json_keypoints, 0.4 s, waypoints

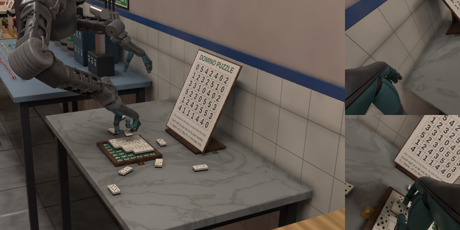R 327 -213 49, -1 -1 -100, 88 48 -1, 11, tips 17 29 106, 17 64 108, 7 45 63, -10 43 56. L 295 352 155, 0 0 -100, -100 0 0, 96, tips 15 12 123, 21 -106 124, 4 -106 125, -13 -107 122. Camera 586 -1941 755, -5 94 -34, 100 6 2
{"right": {"points": [328.4, -211.9, 169.2, 313.5, -220.1, 49.4, 340.9, -205.2, 49.0], "thumb": [17.4, 28.6, 106.4], "index": [17.5, 64.3, 108.3], "middle": [6.7, 45.4, 62.5], "ring": [-10.0, 43.0, 55.7]}, "left": {"points": [295.1, 352.3, 274.6, 237.2, 352.1, 154.6, 353.2, 352.0, 154.7], "thumb": [15.0, 12.0, 123.1], "index": [21.1, -105.7, 124.2], "middle": [4.0, -106.2, 125.3], "ring": [-12.6, -106.9, 121.5]}}

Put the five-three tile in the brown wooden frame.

{"right": {"points": [316.2, -290.7, 159.3, 306.1, -296.4, 39.5, 323.6, -286.5, 39.2], "thumb": [17.4, 34.2, 103.5], "index": [18.6, 56.1, 104.8], "middle": [6.7, 44.6, 63.1], "ring": [-10.0, 43.0, 55.6]}, "left": {"points": [295.1, 352.2, 274.7, 237.2, 352.3, 154.7, 353.2, 352.2, 154.7]}}
